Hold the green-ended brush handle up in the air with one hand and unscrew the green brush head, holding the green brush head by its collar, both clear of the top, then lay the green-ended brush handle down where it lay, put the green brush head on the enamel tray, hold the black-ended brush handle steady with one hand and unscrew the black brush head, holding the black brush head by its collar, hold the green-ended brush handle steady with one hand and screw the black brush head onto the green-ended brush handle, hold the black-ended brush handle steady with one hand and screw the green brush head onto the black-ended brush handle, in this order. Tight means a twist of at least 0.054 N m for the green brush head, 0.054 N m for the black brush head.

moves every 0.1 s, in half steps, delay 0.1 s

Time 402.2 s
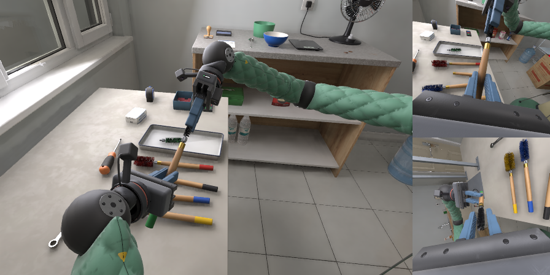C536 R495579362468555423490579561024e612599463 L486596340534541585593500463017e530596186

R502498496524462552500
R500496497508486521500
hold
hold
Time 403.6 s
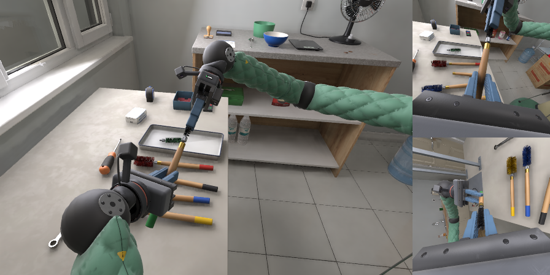C536 R495579362468556423500581559014e612598464 L486596340535541584593500462017e530596187

R500496497462564411500
R503496498463564413500
R503496498462564411500e498478504
R502498496462564411500
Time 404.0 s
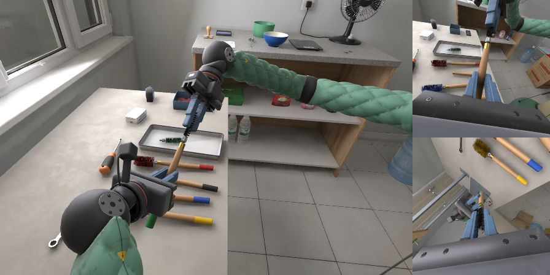C536 R495579362468556423571568520014e613594465 L486596340535541584593500462017e530596187

R500496497463564413500
R500498497462566411500
R500496497462564411500
R503496498463564413500e497476502
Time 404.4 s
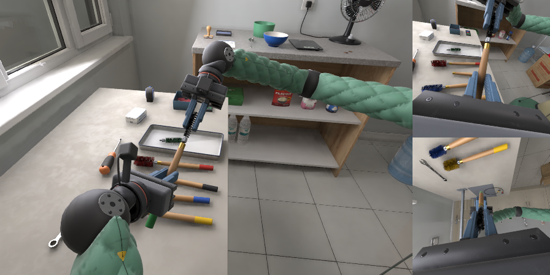C536 R495579362469556423594509468014e614588467 L486596340535541584593500462017e530596187

R502496496462566411500
R502496496463564413500
R500498497463564413500
R500498497463566413500e496474501
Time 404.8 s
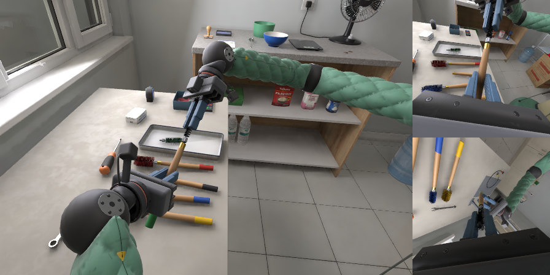C536 R495579362469556423556445438014e615582469 L486595340535541584592500462017e530596187

R503496498462566411500
R503496498463564413500
R502496496462566411500
R500496497462564411500e494470499
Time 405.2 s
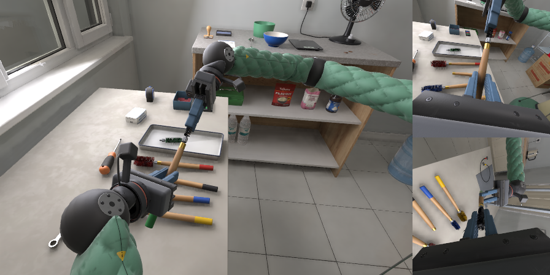C536 R495579362468555423481417448014e617576470 L486596340535541584592500462017e530596187

R500496497462564411500
R502496496461568407500
R502498496461568407500
R502496496459568408500
